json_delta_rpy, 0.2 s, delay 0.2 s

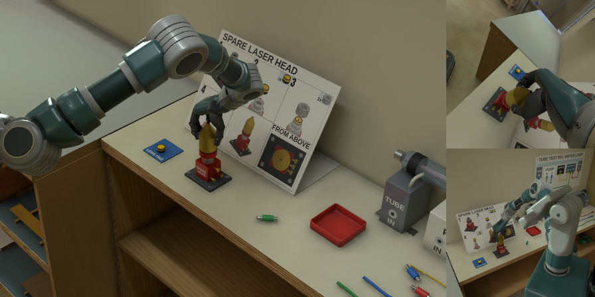R 514 -405 132, 0 0 -100, 42 91 0, 39, tips 15 19 124, 25 73 125, 6 73 125, -10 42 56, -22 42 51. Base. Camera -966 -790 1222, 78 18 -59, 24 -97 1

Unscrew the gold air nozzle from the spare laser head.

{"arm": {"position": {"x": -0.6, "y": -0.1, "z": 0.1}, "rotation": {"roll": 0.0, "pitch": 0.1, "yaw": 20.8}, "grip": 0.25, "thumb": {"thumb_x": -1.0, "thumb_y": -6.6, "thumb_z": 2.9}, "index": {"index_x": -0.1, "index_y": 3.1, "index_z": 1.5}, "middle": {"middle_x": 0.2, "middle_y": 2.8, "middle_z": 1.1}}}
